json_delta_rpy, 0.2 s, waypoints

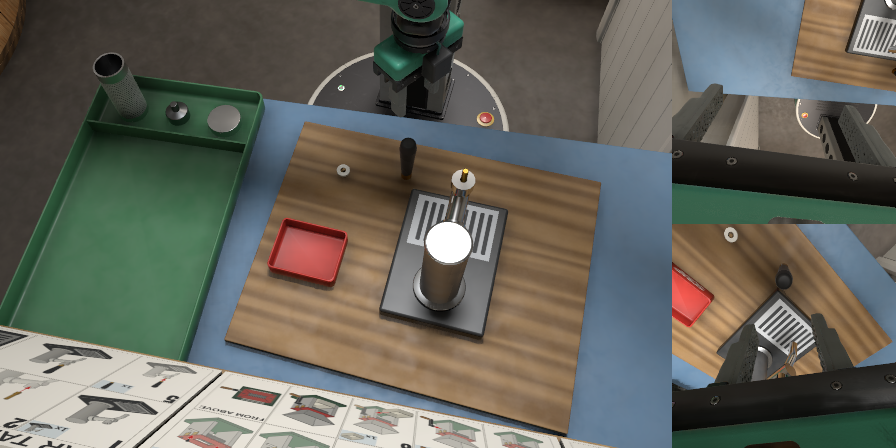R 465 117 1047, 0 1 -100, -83 55 0, 50. L 499 468 1219, 0 0 -100, 0 -100 0, 110. Camera 1019 225 1785, -41 -19 -89, -30 95 -6

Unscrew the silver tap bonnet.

{"right": {"position": {"x": 13.4, "y": 13.4, "z": 12.0}, "rotation": {"roll": -0.1, "pitch": 0.0, "yaw": -29.5}}, "left": {"position": {"x": 0.2, "y": 0.2, "z": -0.3}}}
